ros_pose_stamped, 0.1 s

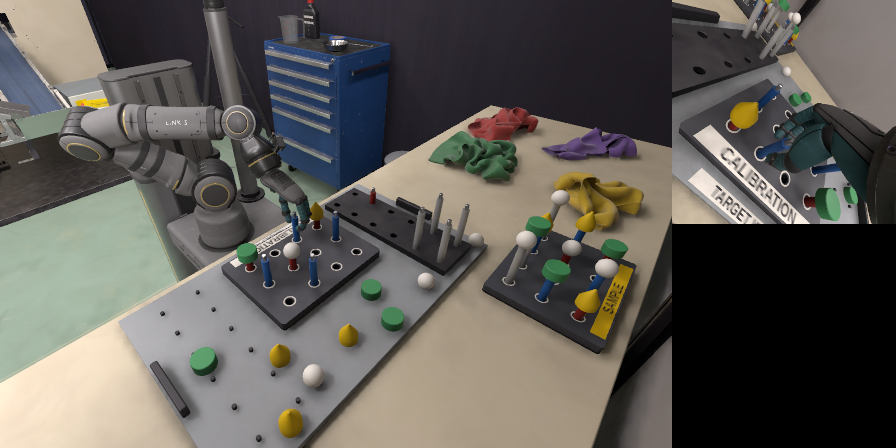R 328 40 79, -1 0 -100, 100 9 -1, 22, tips 13 22 105, 20 56 105, 5 57 105. Base. Camera 799 -297 514, -57 55 -61, 70 71 -1
pose: {position: {x: 0.3279, y: 0.0403, z: 0.0786}, orientation: {x: -0.674, y: -0.739, z: 0.002, w: 0.002}}
gripper: {position: 0.0221}
thumb: {thumb_x: 0.0129, thumb_y: 0.0219, thumb_z: 0.1048}
index: {index_x: 0.0201, index_y: 0.0564, index_z: 0.1053}
middle: {middle_x: 0.0052, middle_y: 0.0568, middle_z: 0.1053}
base: {forward: 0.0000, left: 0.0000, turn_left: 0.000}

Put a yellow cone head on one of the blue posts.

pose: {position: {x: 0.3286, y: 0.0400, z: 0.1029}, orientation: {x: -0.674, y: -0.739, z: 0.002, w: 0.002}}
gripper: {position: 0.0249}
thumb: {thumb_x: 0.0129, thumb_y: 0.0193, thumb_z: 0.1048}
index: {index_x: 0.0201, index_y: 0.0589, index_z: 0.1053}
middle: {middle_x: 0.0052, middle_y: 0.0594, middle_z: 0.1053}
